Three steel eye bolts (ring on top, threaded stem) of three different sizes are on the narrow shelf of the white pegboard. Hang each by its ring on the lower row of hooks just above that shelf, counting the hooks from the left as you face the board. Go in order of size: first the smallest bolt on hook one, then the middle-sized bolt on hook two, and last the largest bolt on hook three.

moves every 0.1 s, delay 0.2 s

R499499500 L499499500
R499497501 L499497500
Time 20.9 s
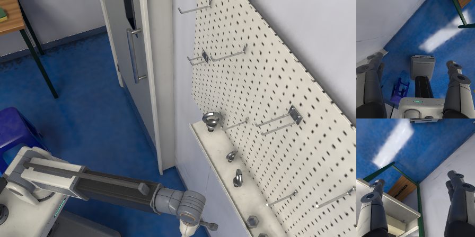C557 R477792247500600500536500593126t500425646i512574647m488574647e455741255 L508787326500600500464500407126t500575645i512426647m488426647e486735334

R499491501e500493500 L499491501e501492501
R499484501e500485500 L499484501e500485500
R499478500e500479500 L499478501e500479500
R499474500e500476500 L499474500e500475499
R499469500e500471500 L499469500e500471500
R499471501e500473500 L498471500e500473500
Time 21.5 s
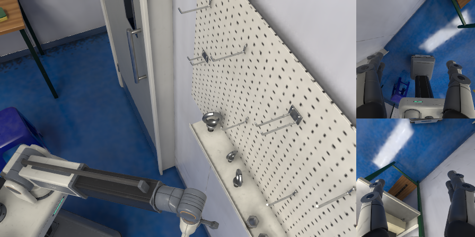C557 R477787247500600500536500593126t500425646i512574647m488574647e455735255 L508781326500600500464500407126t500575645i512426647m488426647e486729334

R499474501e500476500 L499474500e500476500
R499477500e500479500 L499477500e500479500
R499479500e500481500 L499479501e500481500
R498481500e500483500 L499481501e500483500
R499480501e500481500 L499480501e500481500
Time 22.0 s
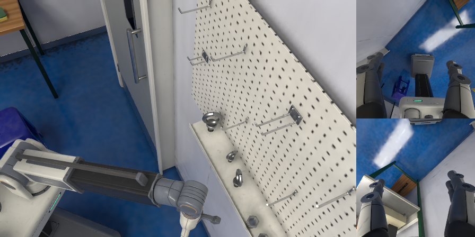C557 R477774247500600500536500593126t500425646i512574647m488574647e455722255 L508768326500600500464500407126t500575645i512426647m488426647e486716334

R499477501e500479500 L499477500e500479500
R499477501e500479500 L499477500e500479500
R499478500e500480500 L499479500e500480500
R499482500e500483500 L499482500e500483500
R499489500e499489500 L499488501e500488500
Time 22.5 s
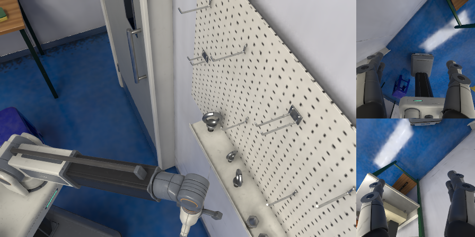C557 R477762247500600500536500593126t500425646i512574647m488574647e455711255 L508757326500600500464500407126t500575645i512426647m488426647e486705334

hold
hold
R498498501
hold
hold
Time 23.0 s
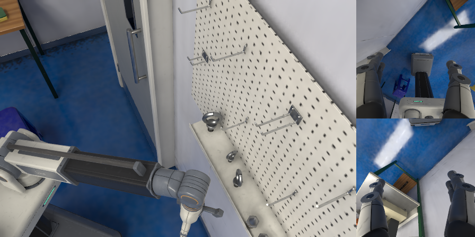C557 R477758247500600500536500593126t500425646i512574647m488574647e455707255 L508752326500600500464500407126t500575645i512426647m488426647e486701334

L495496504499500497500t500493500i500507500m500507500
L492493508497499493500t500488500i500512500m500512500
L485488518495499486500t500488500i500512500m500512500
L480484526493499481500t500490500i500511500m500511500
L476479537491500476500t500493500i500511500m500511500
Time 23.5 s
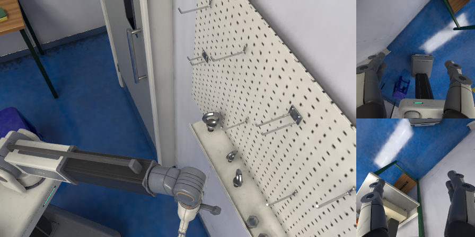C557 R477758247500600500536500593126t500425646i512574647m488574647e455706255 L507751327504600498464500407119t500569646i512432647m488432647e482700336

L478476543489501473500t500495500i500511500m500511500
L487477546490501473500t500495500i500511500m500511500
L499480546491502476500t500494500i500511500m500511500
L517484543493503482500t500493500i500511500m500511500
L531489539495502487500t500492500i500511500m500511500
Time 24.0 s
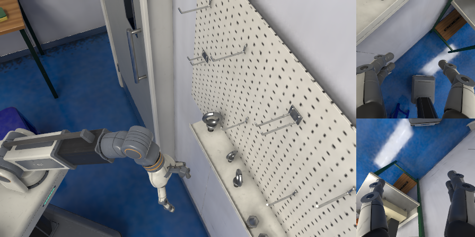C557 R477758247500600500536500593126t500425646i512574647m488574647e455706255 L499741346545588482464499407091t500557646i512449647m488449647e451700361

L542492535497501491500t500491500i500512500m500512500
L546494533498501494500t500491500i500512500m500512500
L544495529499501495500t500491500i500511500m500511500
R499498500 L538496524499501496500t500492500i500505500m500505500
L527497517499501497500t500489500i500504500m500504500
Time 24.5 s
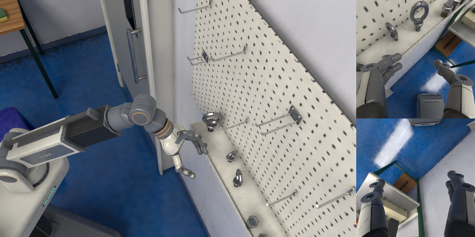C557 R477758247500600500536500593126t500425646i512574647m488574647e455706255 L516735365562574473460499408063t500546646i512465647m488465647e457703382

L517497511t500488500
L507497505t500498499i500504499m500504499
Lt500491498i500509498m500509498
L498499500t500497499i500502499m500502499
Lt500490498i500505499m500505499
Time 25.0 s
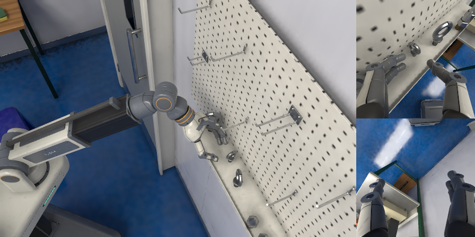C557 R477758247500600500536500593126t500425646i512574647m488574647e455706255 L530734373564571471459500409043t500532646i512472647m488472647e468702389

Lt500499501i500496501m500496501
hold
L498498500
L497497500
hold
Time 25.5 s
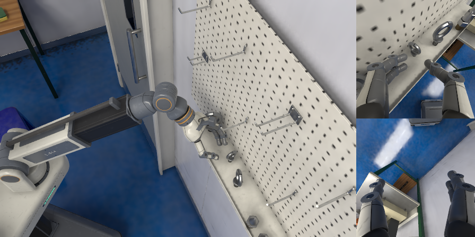C557 R477758247500600500536500593126t500425646i512574647m488574647e455706255 L530735373564571471459500409036t500527645i512474646m488474646e468702389

hold
hold
L502501500
L507505499
L512511497
L515514495
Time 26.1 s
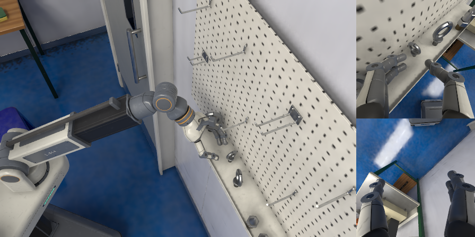C557 R477758247500600500536500593126t500425646i512574647m488574647e455706255 L530735373564571471459500409038t500528646i512473647m488473647e468702389

L514514495
L511512496
L507507498
L503503499
L500500499
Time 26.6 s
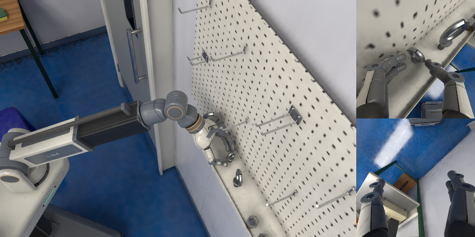C557 R477758247500600500536500593126t500425646i512574647m488574647e455706255 L537742371564571471459500409038t500528646i512473647m488473647e475708388

L499499499
hold
hold
Lt500495500i500504500m500504500
Lt500487500i500512500m500512500
Li500512500m500512500
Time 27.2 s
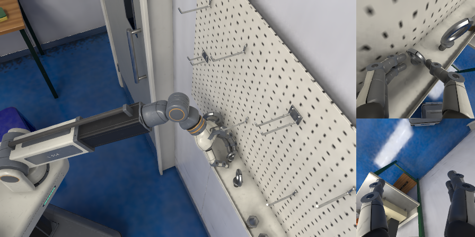C557 R477758247500600500536500593126t500425646i512574647m488574647e455706255 L538743371564571471459500409037t500528646i512473647m488473647e476709387

Lt500488500i500512500m500512500
Lt500497499i500502499m500502499
Lt500491495i500507496m500505497
Lt500484491i500513493m500509495
Lt500482491i500516494m500511495
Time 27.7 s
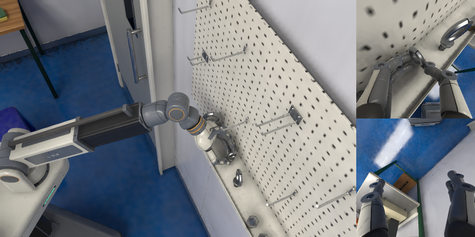C557 R477758247500600500536500593126t500425646i512574647m488574647e455706255 L538743371564571471459500409015t500516646i512482647m488486646e476709387

Li500517494
L499495501t500484493i500520492
L499492501i500523491m500502500
L498490500m500500501
L498490500i500524490
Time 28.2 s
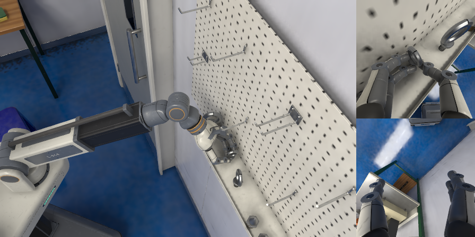C557 R477758247500600500536500593126t500425646i512574647m488574647e455706255 L538742371564571471459500409006t500511643i512481647m488496641e476709387

L498492500
hold
hold
hold
L495498500
L490497501
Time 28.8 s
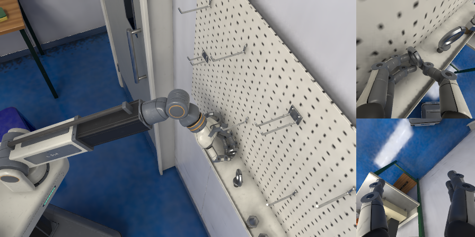C557 R477758247500600500536500593126t500425646i512574647m488574647e455706255 L538739371564571471459500409006t500511643i512481647m488496642e476706387

L481494503
L473490505500499500500
L466486509501497501500
L462483513503494502500
L461480519505489503500
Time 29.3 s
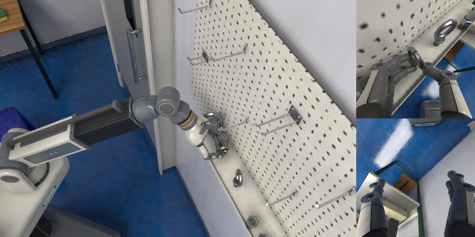C557 R477758247500600500536500593126t500425646i512574647m488574647e455706255 L530737372564571472460500408006t500511643i512481647m488496642e470705388

L464478524507485505500
L469476529509481506500t500486494i500525489
L475476532510478506500
L479476535510477505500
L481476536511477504500
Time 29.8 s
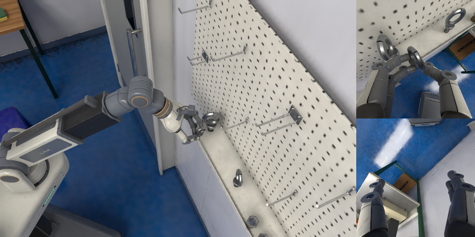C557 R477758247500600500536500593126t500425646i512574647m488574647e455706255 L512727385563578497484509402006t500511644i512481647m488496642e454695387

L482476537511476503500
L483477536511476502500
L484477536511476501500
L484477537512476500500
L486477538512477499500
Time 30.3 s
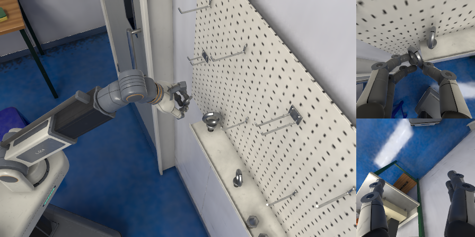C557 R477758247500600500536500593126t500425646i512574647m488574647e455706255 L503716405552578535523527407006t500511644i512481647m488496642e452684383

L488478537512477498500
L491481535511479498500
L494484530510483498500i500525489m500499501
L497487523508488498500
L498491515505492498500
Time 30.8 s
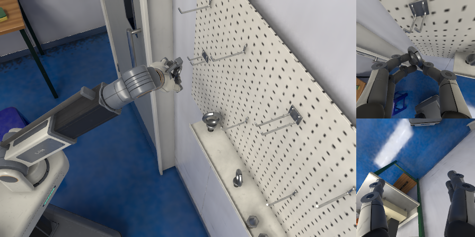C557 R477758247500600500536500593126t500425646i512574647m488574647e455706255 L497705424534567567557542429006t500511644i512481647m488496642e456680383

L499495507503495499500
L499497502501498500500
hold
hold
L504497503
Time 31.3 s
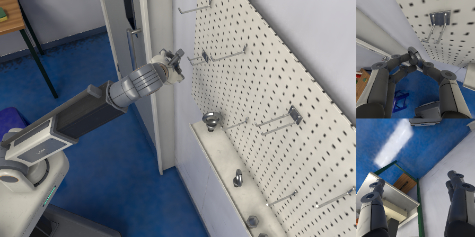C557 R477758247500600500536500593126t500425646i512574647m488574647e455706255 L497702430527562574565545438006t500512644i512481647m488496643e460680384

L510495505
L512496506
L511497506
L508499505
L506500503
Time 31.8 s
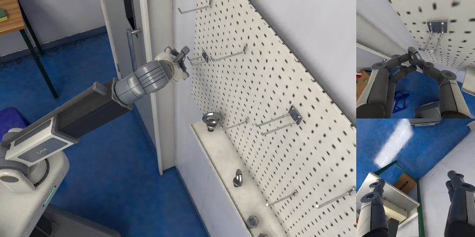C557 R477758247500600500536500593126t500425646i512574647m488574647e455706255 L501701432527562574564545438006t500512644i512481647m488496643e463679386

L504502502
L504503503
L504503503
L503503502
L503504502t500486494i500526488
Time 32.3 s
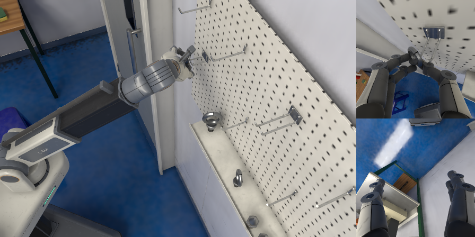C557 R477758247500600500536500593126t500425646i512574647m488574647e455706255 L505703434527562574564545438006t500512644i512481647m488496643e467679387

L503504502
L503503502499500499500
L503502501498500498500
L503501500494499494500
L503500500490499491500i500524489m500498501
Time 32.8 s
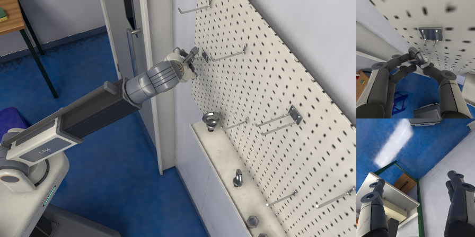C557 R477758247500600500536500593126t500425646i512574647m488574647e455706255 L507706434528562573565544438006t500512645i512482646m488496643e469682388

L502499500487498489500
L501499499487498488500
L502499498487498488500
L502500499486498488500
L502500499486498489500
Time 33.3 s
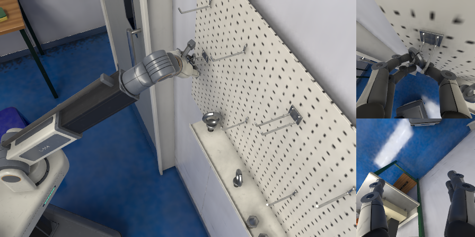C557 R477758247500600500536500593126t500425646i512574647m488574647e455706255 L509707434537570562572520434007t500512645i512482646m488495643e467679393

L502499499487498489500
L502500499491499491500
L501501500494499494500
hold
hold
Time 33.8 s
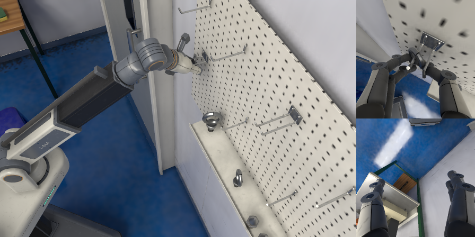C557 R477758247500600500536500593126t500425646i512574647m488574647e455706255 L512708433548573548576493435007t500512645i512482646m488495643e463677400

Lt500486494
hold
Lt500490495i500518492m500499500
Lt500496499i500506498
Lt500501500i500499500
Lt500502500i500498500m500498500
Lt500503499i500497500m500496500
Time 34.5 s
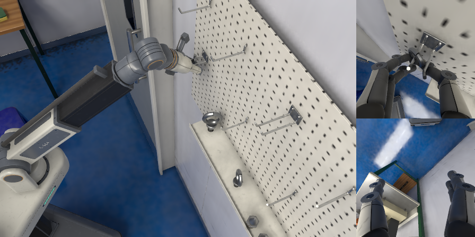C557 R477758247500600500536500593126t500425646i512574647m488574647e455706255 L512708433549574547576491435008t500513645i512482646m488495643e462678401

Lt500504500i500496500m500495501
Lt500513500i500489500m500484502
Li500492500m500484503
Li500496500m500485502
Li500501500
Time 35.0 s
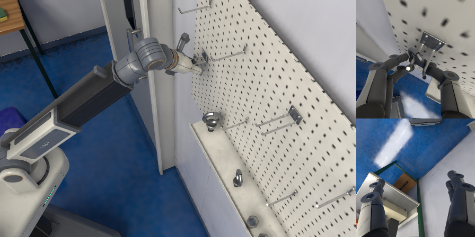C557 R477758247500600500536500593126t500425646i512574647m488574647e455706255 L512708433549574547576491435019t500519645i512476646m488489644e462678401

L498499499m500495501
L496499497
L493500494
L487501490
L481501486
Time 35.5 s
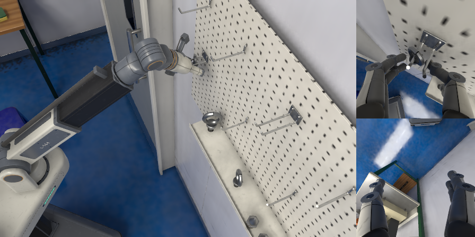C557 R477758247500600500536500593126t500425646i512574647m488574647e455706255 L511708432549574547576491435038t500528645i512473646m488474646e462678400

L475502484
L472502483
L476501486
L483501491
L491500495
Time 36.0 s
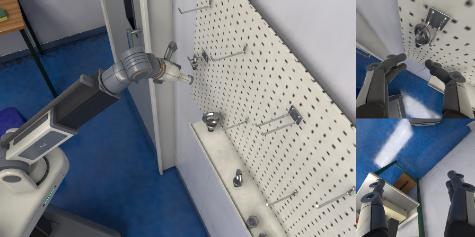C557 R477758247500600500536500593126t500425646i512574647m488574647e455706255 L502709425549573547576490435038t500528645i512473646m488473647e452680394

hold
hold
hold
L501501495500501499500t500504500i500496500m500495500
L504504487501503498500
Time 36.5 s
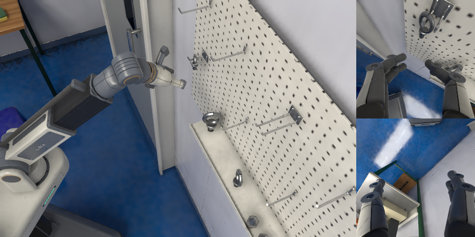C557 R477758247500600500536500593126t500425646i512574647m488574647e455706255 L497710423549574547576491435038t500528645i512473646m488473647e449681392

R499499500 L509508476502505496500i500496500m500496500
L513511466503506495500
L517515457504508493500
L519517451506510492500
L520518448506510492500
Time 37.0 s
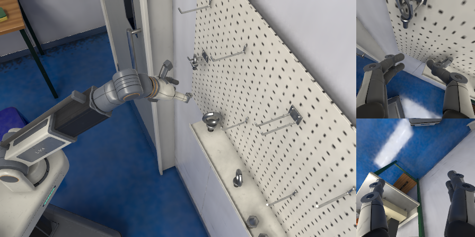C557 R477758247500600500536500593126t500425646i512574647m488574647e455706255 L502714411557569545570489430046t500532645i512469646m488469647e448686385

L521518448506510492500
L521519448506510492500
L520519448507511492500
L520518448508510492500
L521518449508510491500
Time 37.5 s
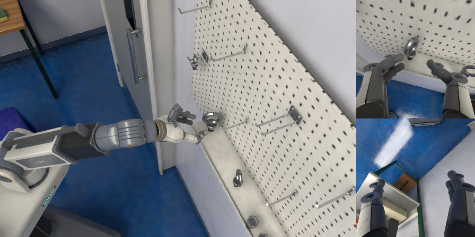C557 R477758247500600500536500593126t500425646i512574647m488574647e455706255 L514724384573555541555489417046t500532645i512469646m488469647e448702365

L521519448508510491500
L520519450509510492500
L518516454508508493500
L515513462507507494500
L511509472505505495500
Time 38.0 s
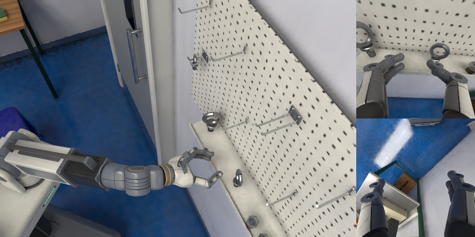C557 R477758247500600500536500593126t500425646i512574647m488574647e455706255 L526734357586537534538496408046t500532645i512469646m488469647e451719346

L506506482503504497500
L502502492501502498500
L500499498
hold
hold
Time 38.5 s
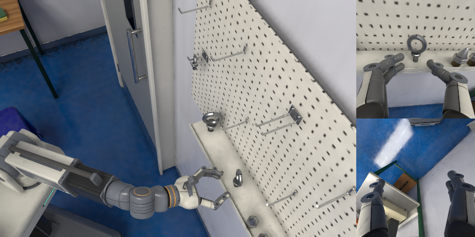C557 R477758247500600500536500593126t500425646i512574647m488574647e455706255 L530738345591529531532500405046t500532645i512469646m488469647e453727337

hold
hold
hold
L498499502
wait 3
L504500502
L509502504
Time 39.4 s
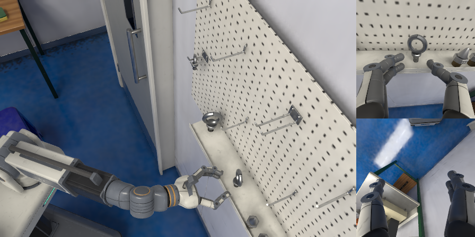C557 R477758247500600500536500593126t500425646i512574647m488574647e455706255 L530738346591529530532500405046t500532645i512469646m488469647e453727337

L515505506
L519506507
L519506507
L515505505
L509504504
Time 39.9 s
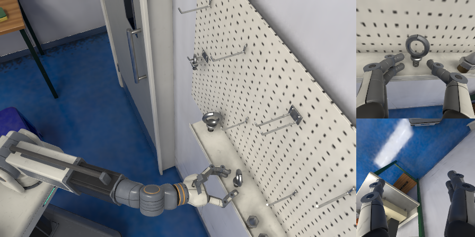C557 R477758247500600500536500593126t500425646i512574647m488574647e455706255 L538741348591529531532500405046t500532645i512469646m488469647e459729339

L504502503
hold
hold
hold
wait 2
L499498500
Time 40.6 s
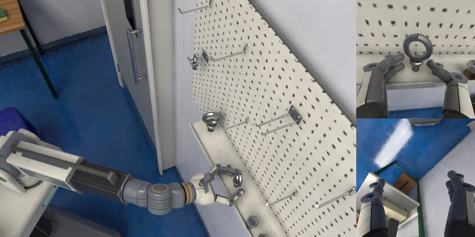C557 R477758247500600500536500593126t500425646i512574647m488574647e455706255 L542743349591529531532500405046t500532645i512469646m488469647e464731340

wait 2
L498499500
hold
Lt500497500i500504500m500504500
Lt500489500i500512500m500512500
Lm500512500
Lt500489500i500512500m500512500
Lt500492500
Lt500496499i500503499m500502499
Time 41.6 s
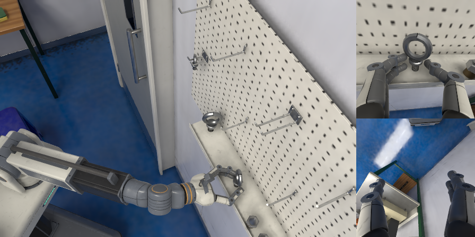C557 R477758247500600500536500593126t500425646i512574647m488574647e455706255 L541743349591529530532500405030t500524645i512477647m488477647e463731339

Lt500492496i500507496m500504497
Li500507497m500503498
Lt500490497i500511497m500506498
Lt500488497i500513497m500507499
L499497500t500486496i500515496m500509498
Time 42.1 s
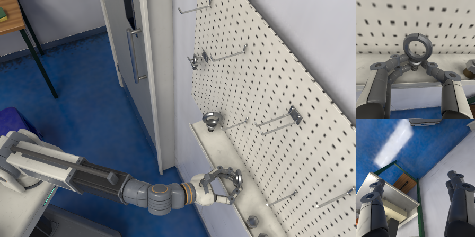C557 R477758247500600500536500593126t500425646i512574647m488574647e455706255 L542743349591529530532500405021t500519644i512479646m488484645e464731339

L499495500t500485494i500516494m500509497
L498492501t500485494i500517494m500509497
L498490501
L499490501
L499492500m500507497
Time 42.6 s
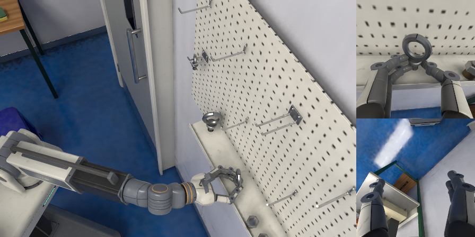C557 R477758247500600500536500593126t500425646i512574647m488574647e455706255 L542742349591529530532500405018t500518645i512480647m488486645e464730339

Lt500486494i500518493m500505498
Lt500483492i500520492m500507497
Lt500482492m500508497
L498498500i500522492m500509497
L496495499t500482492
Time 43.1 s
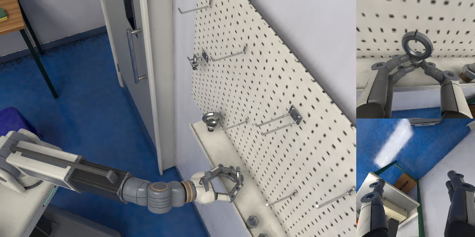C557 R477758247500600500536500593126t500425646i512574647m488574647e455706255 L542739349591529530532500405011t500515644i512482646m488492643e464728339

L492492498
L484487497500500502500
L476483496499499503500t500483492i500520491m500508496
L469478497498497506500t500484493i500520492m500507496
L466474501497495509500
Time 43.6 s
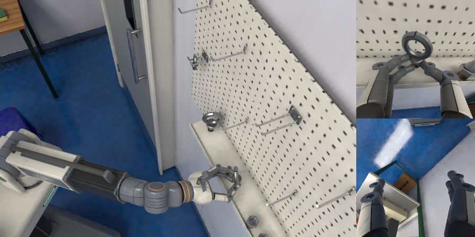C557 R477758247500600500536500593126t500425646i512574647m488574647e455706255 L539737348590530530532500405011t500515644i512482647m488492644e461725339

L468468509496494514500t500485494i500519493m500506497
L473464517495493517500
L479460523494492519500
L484459527495491520500
L486461526496492519500
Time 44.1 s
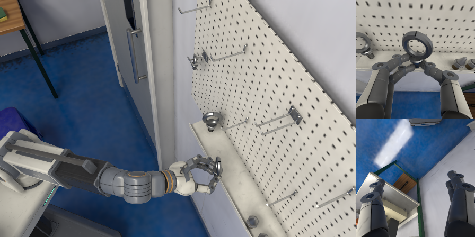C557 R477758247500600500536500593126t500425646i512574647m488574647e455706255 L523724351580549535540501408011t500515644i512482647m488492644e454705339

L487466522496493517500
L488475515497495513500t500486494i500518493m500505498
L491483510499497508500
L495491505
Lt500487495
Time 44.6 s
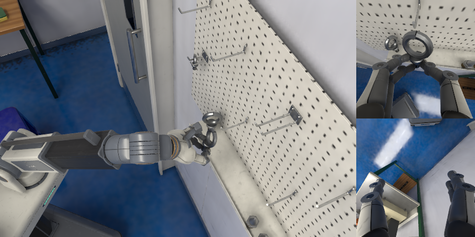C557 R477758247500600500536500593126t500425646i512574647m488574647e455706255 L516707362556573539549509413011t500515644i512482647m488492644e462677345

L498498501500500500500
L498498500
L499497501
L503495503
L508494506
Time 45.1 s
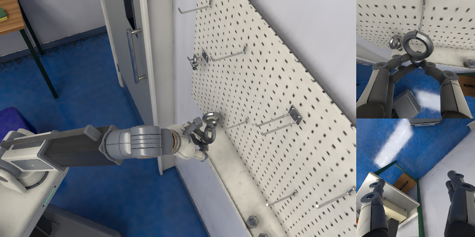C557 R477758247500600500536500593126t500425646i512574647m488574647e455706255 L515705363553575540550510414011t500516645i512482647m488492644e463674346

L512495507
L514497507i500516493m500504498
L512500506500499500500
L509504506
L507506505
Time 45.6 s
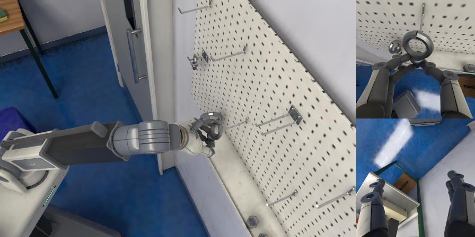C557 R477758247500600500536500593126t500425646i512574647m488574647e455706255 L520704366553575540550510414011t500516645i512482647m488492644e468673348

L506506504
L506505504500501499500
L507504504501500498500
L507503504503500493500
L507504504505500488500
